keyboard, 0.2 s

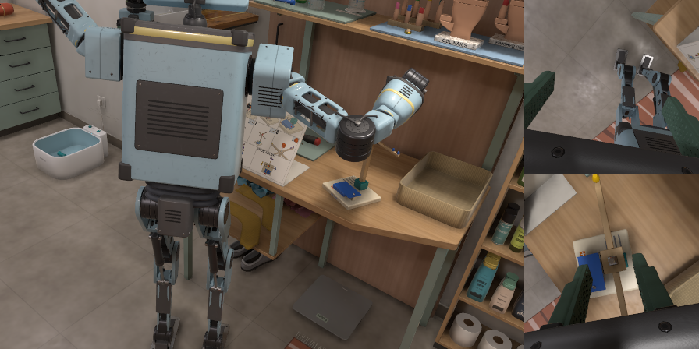R 440 624 1364, -21 89 41, 89 -1 46, 42. L -404 502 1629, 0 100 0, 99 0 -10, 110. Base. Camera 900, 4 53 85, 100 -8 0

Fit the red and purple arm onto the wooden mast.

R> d2 r7 s3
